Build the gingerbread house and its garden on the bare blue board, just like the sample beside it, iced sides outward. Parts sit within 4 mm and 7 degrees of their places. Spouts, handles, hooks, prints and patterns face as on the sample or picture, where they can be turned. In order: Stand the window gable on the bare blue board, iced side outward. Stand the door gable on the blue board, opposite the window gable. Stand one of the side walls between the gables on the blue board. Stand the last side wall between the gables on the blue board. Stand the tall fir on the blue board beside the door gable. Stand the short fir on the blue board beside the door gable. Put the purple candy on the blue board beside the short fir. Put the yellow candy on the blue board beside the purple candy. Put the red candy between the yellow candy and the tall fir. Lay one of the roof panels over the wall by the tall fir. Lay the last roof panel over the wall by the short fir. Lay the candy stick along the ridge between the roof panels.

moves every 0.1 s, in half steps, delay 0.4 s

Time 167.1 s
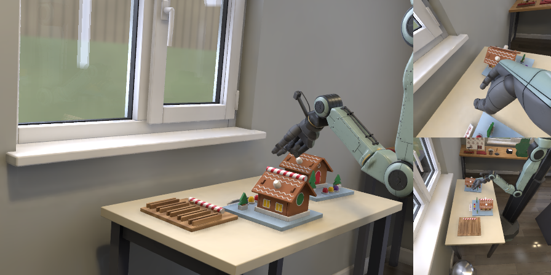C509 R566580699431571515546527585017t519531648i520582650m508552589r486549579e643575604

R427512440503506488500
R425512436503506488500
R423514433503508488500
R422518429502510486500
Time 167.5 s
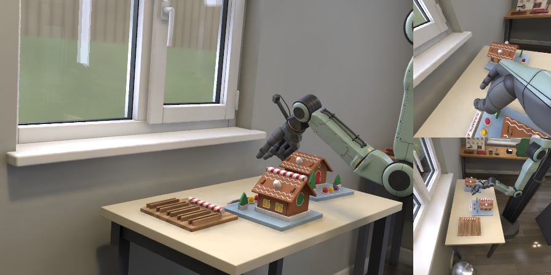C509 R550583686439575523554519582017t519531648i520582650m508552589r486549579e639575607

R421520427501510484500
R422522426501508484500
R426526425500506487500
R431532425499506489500
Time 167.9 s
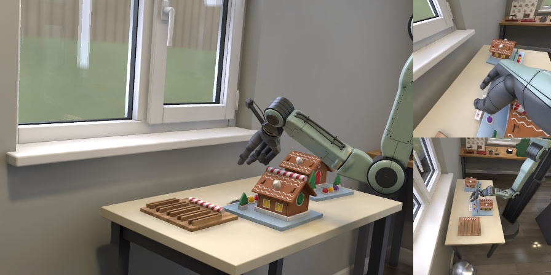C509 R536586673447580529560512579017t519531648i520582650m508552589r486549579e629574609

R439542434498506492500
R451552448499504494500
R467554467
R479550484497500499500
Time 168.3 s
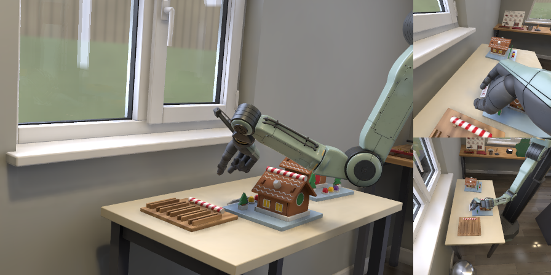C509 R520592657458584534566503575017t519531648i520582650m508552589r486549579e611570607

R488542494
R494530501
R497518504
R497510504
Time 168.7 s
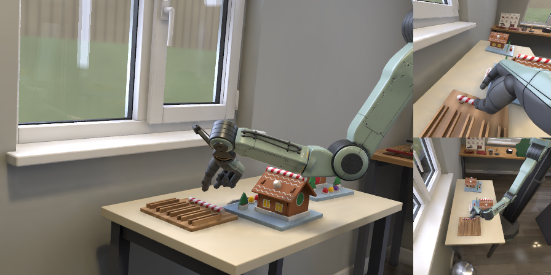C509 R510604647463586535569500573017t519531648i520582650m508552589r486549579e598565603

R499506503
R498504501
hold
R500500500
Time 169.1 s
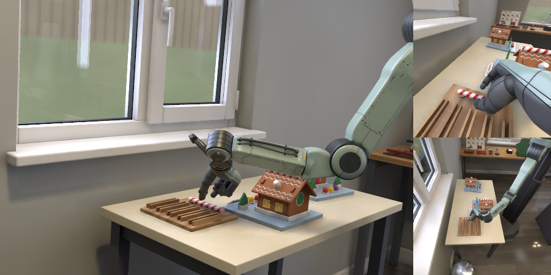C509 R509609647463586535569500573017t519531648i520582650m508552589r486549579e598564603

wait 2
R499508503499500498500t500502500i500497500
R500516504t500503500i500496499
R498520505t500500501i500499500
R498522505502498499500t500501500i500498500
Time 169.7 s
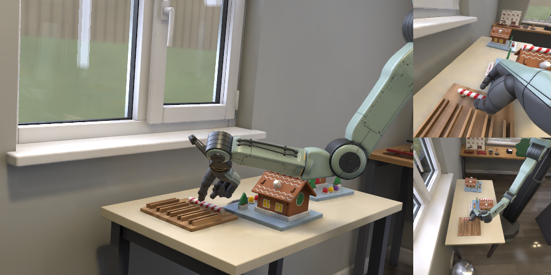C509 R509610647463586534569501573017t519531648i520582650m508552589r486549579e598564603

R497518504t501505499i501494499m500500498r500500498
R499514503500500500500t500501500i500499500m500500501r500500501
Rt500499500i500502500r500500501
hold
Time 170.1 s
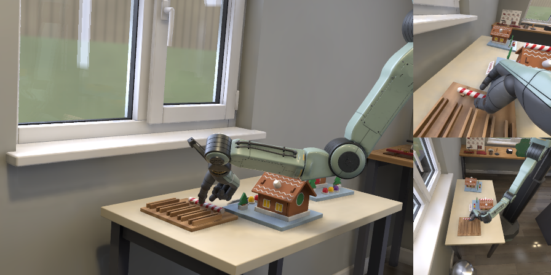C509 R509613648464587534569500573014t519533649i520579650m508552589r486549579e597564604

R500502500t500497500
hold
Rt500500501
Rt499503501i500497501
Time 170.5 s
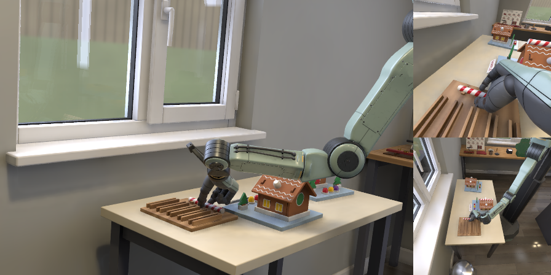C509 R508616649463587534568500573012t520534648i521579650m508552590r486549580e597564604

Ri500497500
Rt499505500i500495500
Rt499506500i500494500
Rt499507499
Rt500508499i501494500
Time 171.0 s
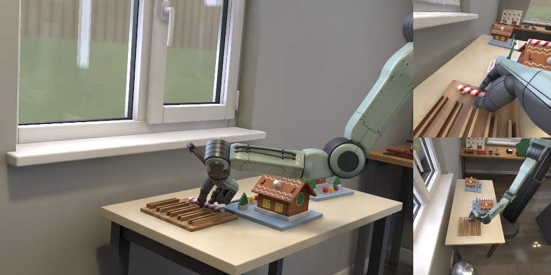C509 R508616648463587534568500573011t520535649i521578650m508552590r486549580e597564604

Rt499507499i500499499
Rt499501499i500498499
Rt500505498i501493498m500500499r500500499
Rt500509497i502487497m500500496r500500496
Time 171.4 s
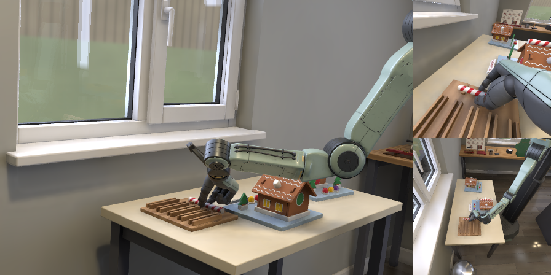C509 R508616648463587534568500573004t520540649i521573651m508552590r486549580e597564604

Rt500513496i502485496
R500500500m500500496r500500496
R500490500m500500496r500500497
R500478500m500500496r500500497
R499464503t501513496m500500496r500501497
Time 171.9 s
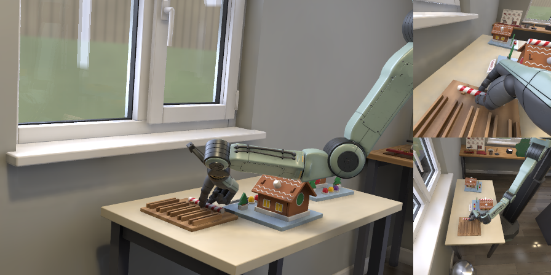C509 R508616649463587534568500573001t520541649i521572650m508552588r486549578e597564604

R503454507
R514444524m500500496r500501497
R527438542
R541440562m500500497r500501497
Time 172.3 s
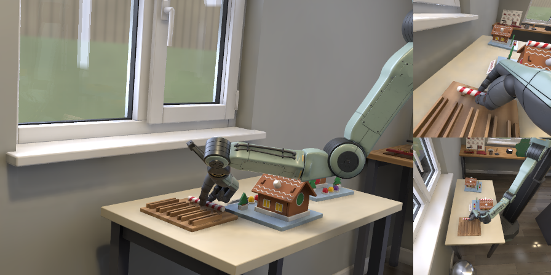C509 R508613649464587534568500573001t519541648i521570650m508552582r486549573e597564604

R553448574t503513496m500501498
R563458581
R568466581m500501498r500501499
R569470578
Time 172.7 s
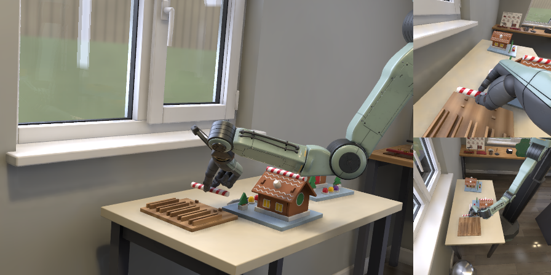C509 R512600655463587534568500573001t519541648i521570650m508552578r486550570e601566607

R570472577
R574474575
R576474575
R576474575
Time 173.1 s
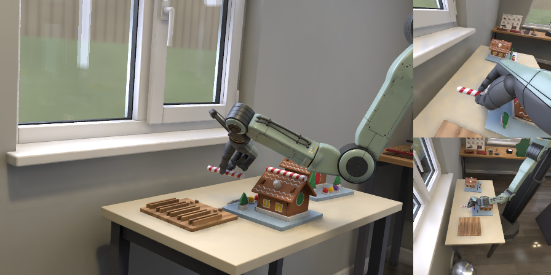C509 R524592671463587533568500573001t520541648i521571650m508554576r486551568e608569611

R578474574
R577474572
R577472572
R577472572
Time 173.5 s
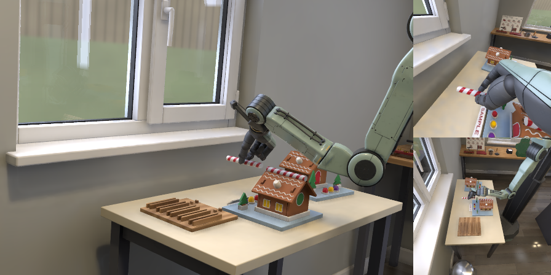C509 R543585690463587533568500574002t520541648i521571650m508554575r486552568e620572615

R578472569
R578472571502504499500
R577472572502508499500
R577474572502510499500
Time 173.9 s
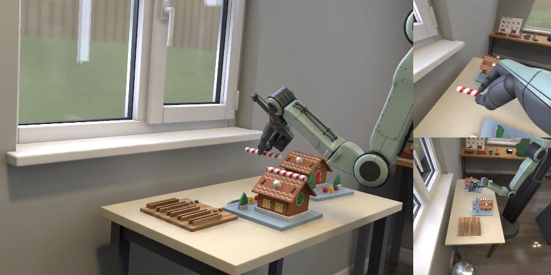C509 R560579706463587534568500574002t520541648i521571650m508554575r486552568e625572618

R577478572500510500500
R577484572500510500500
R577490572501510497500
R573504569501508497500
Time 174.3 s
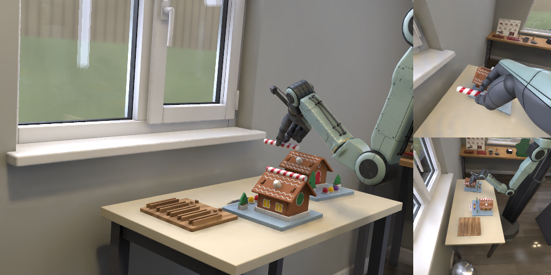C509 R577573722464587535570500571002t520541648i521571650m508554575r486552568e627572624

R563516563502506499500
R547530546
R530540530
R513538514
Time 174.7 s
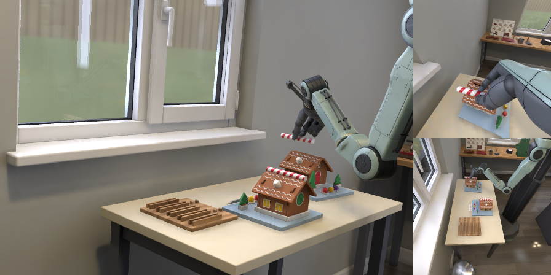C509 R592570736467587536574500567002t520541648i521571650m508554575r486552568e628570630

R504530503
R499522498
R498514501
R498508501
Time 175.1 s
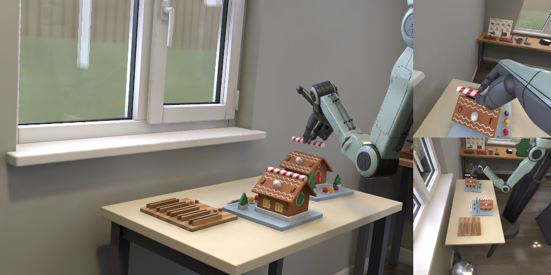C509 R603576747468587537576500565002t520541648i521571650m508554575r486552568e631570633

hold
R499502498
hold
hold
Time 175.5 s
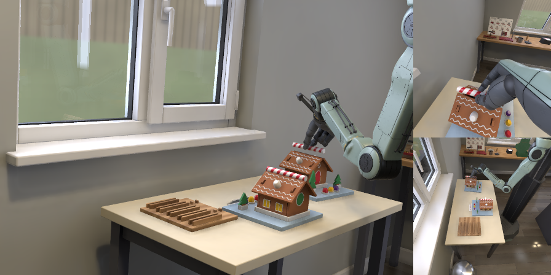C509 R604581748468587538576500565002t520541648i521571650m508554575r486552568e632571631

hold
R498500501500504500500
R496502502502510499500
R496506502503510496500
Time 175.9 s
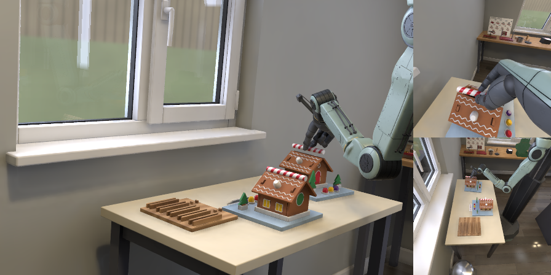C509 R604582747468587538576500565002t520541648i521571650m508554575r486552568e632571631

R497508499t504513496
R499508498
R500510500
R500510500
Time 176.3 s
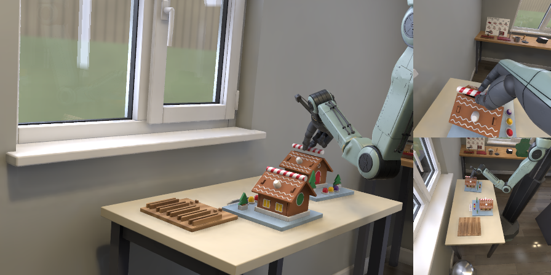C509 R603583748471587540579498561002t520541648i521571650m508554575r486552568e631570631

R500510500
R500508500
hold
Rt501513496
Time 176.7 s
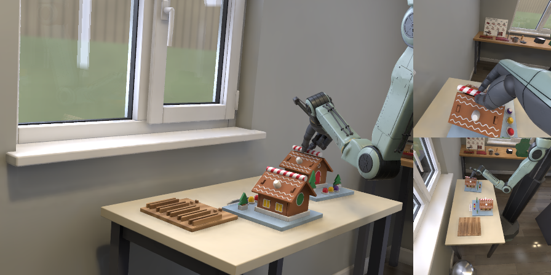C509 R603585748471587541579498561002t522541649i521571650m508554575r486552568e631571631

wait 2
Rt500506498i501494498
Rt501500500i500499500
Rt500499500i500501500
hold
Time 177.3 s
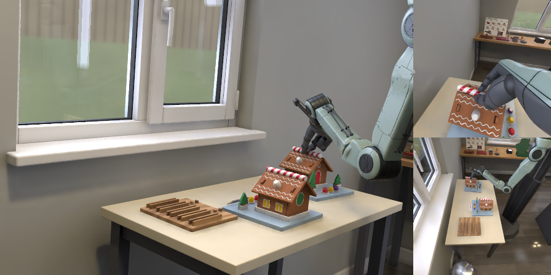C509 R603585748471587541579498561002t522541649i521571650m508554575r486552568e631571630

Rt500499500i500501500
Ri500501500
Rt500495500i499505500m500500501r500500501
Rt499492500i499510499m500500502r500498505
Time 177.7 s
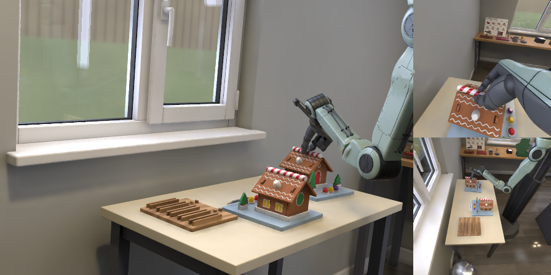C509 R603585748471587541579498561004t522540649i521572651m508554575r486552568e631571630

Rt498490500i498511499m500499508r500497508
Rt499489500i499510500m500497508r500497508
Rt499489500i499509500m499499509r500499506
Rt499489500i500509500m499500506r500500504
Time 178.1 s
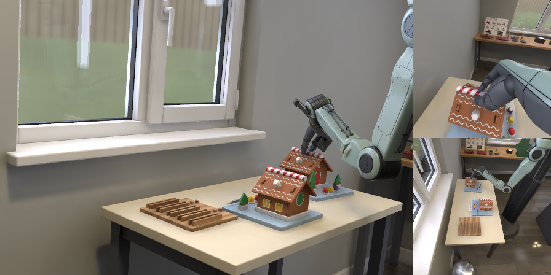C509 R603586748471587541579498561009t522537649i521575651m508554576r486552568e631571630

Rt499489500i500510500m500501504
Rt500489500i500510500m500501502
Rt500493500
Rt500497500m500500501
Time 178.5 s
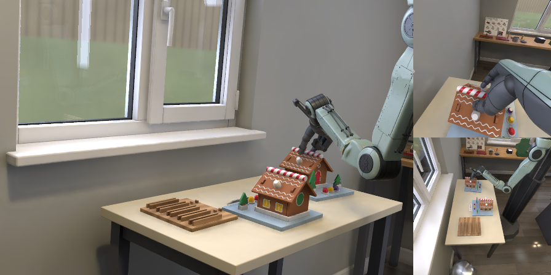C509 R603586748471587541579498561030t520522649i519590650m508552587r486548578e631571630

hold
hold
hold
hold
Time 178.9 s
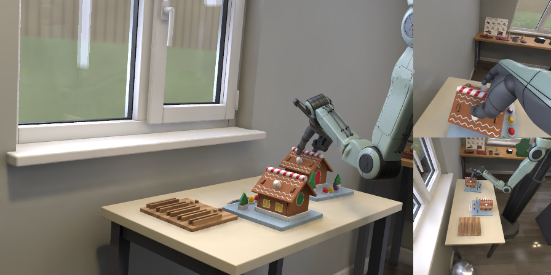C509 R603586748471587541579498561046t519512649i519600650m508552589r486548579e631571630

R502498499
hold
R501494497
R501486493
R504478489
R505474487
R507472481
R506470480
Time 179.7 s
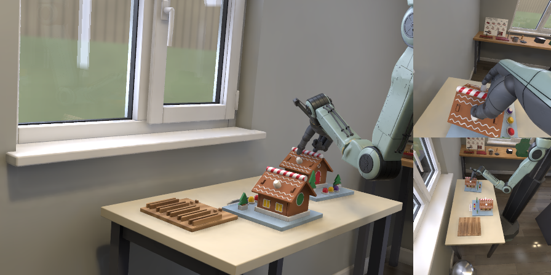C509 R603585747471587541579498561046t519512649i519600650m508552589r486548579e631571630

R507464472
R510452464
R512446456
R513444454
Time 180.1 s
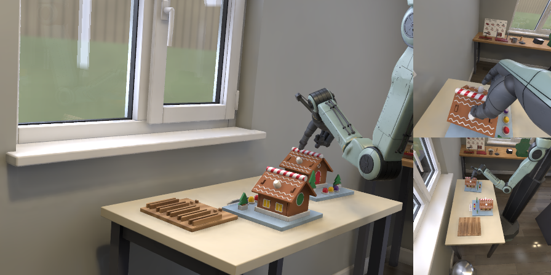C509 R604580745471587541579498561046t519512649i519600650m508552589r486548579e631571629

R512450456
R510458464
R508470474
R505480482
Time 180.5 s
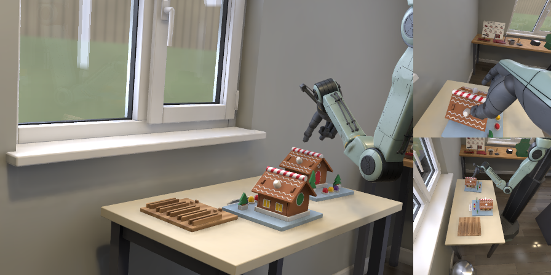C509 R607568736471587541579498561046t519512649i519600650m508552589r486548579e632572627

R502488490
hold
hold
R500500500
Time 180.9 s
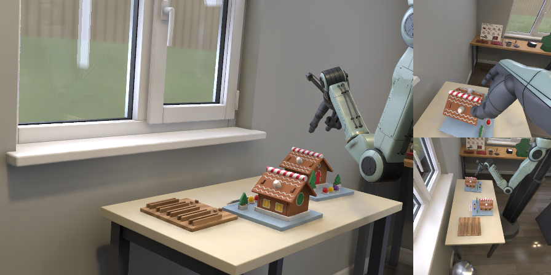C509 R609560728471587541579498561046t519512649i519600650m508552589r486548579e632572627

hold
R500504504t500504500i500497500
R498514514t500507500i500493500
R494526525499498503500t500510500i500490500
R490536536t500511500i500489500
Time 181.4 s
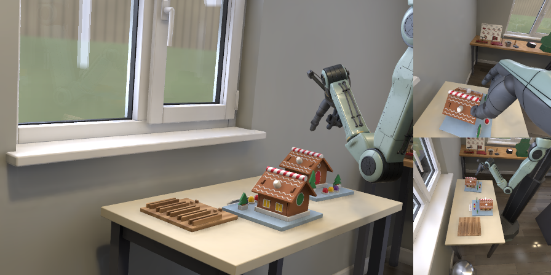C509 R609559728471587541579498561046t519512649i519600650m508552589r486549579e631572627

R489542541500498500500t500511500i500489500
R489544541500496500500t500510500i500493500
R490544540501496502500t500504500i500494500
R490542540501498502500t501503500i501495500
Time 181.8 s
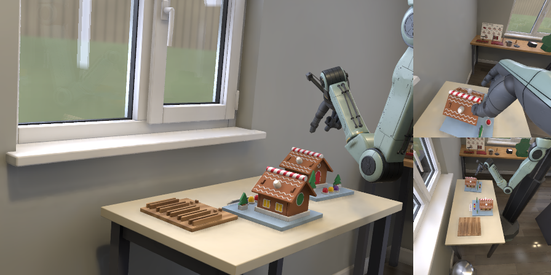C509 R608563732470587540579499562033t519520649i519592650m508552589r486548579e632571628

R491538533501498502500t501501499
R492530526501498502500t501507499i501493499m500500498r500500499
R495526518t500502500i500499500m500500501r500500501
R495522513t500503500i500496499m499500500r501500500
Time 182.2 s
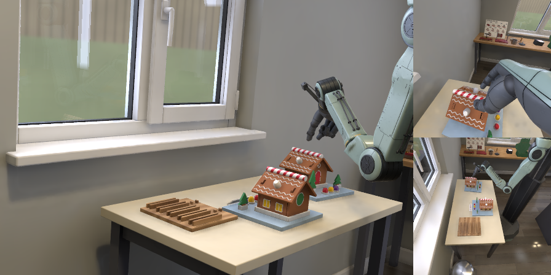C509 R606573741469587539577500563018t519530649i520582650m508552589r486549579e632571630

R495522509t499498500i499503500m500500501r500500501
R495522509
R496524506
R495520504
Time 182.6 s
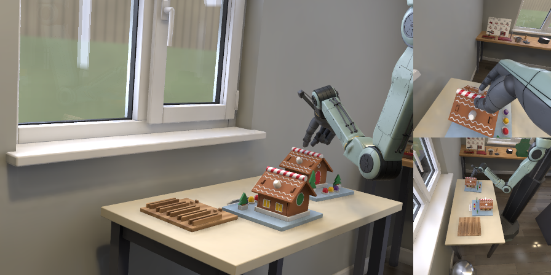C509 R604580746468587538577500564012t520534648i521578650m508552589r486548579e632571631

R496516502
hold
hold
hold
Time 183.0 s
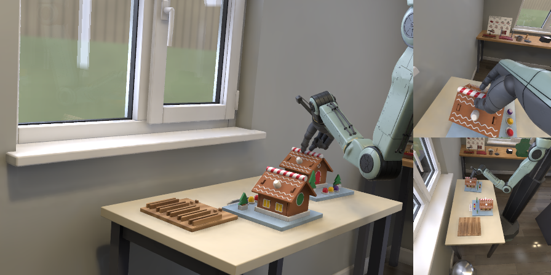C509 R603585748468586538577500564014t519532648i520580650m508552589r486548580e632571630

Rt500503500i500498500
Rt500504500i500496500
Rt500504500
Rt500503500i501496500
Rt500503500i501496500
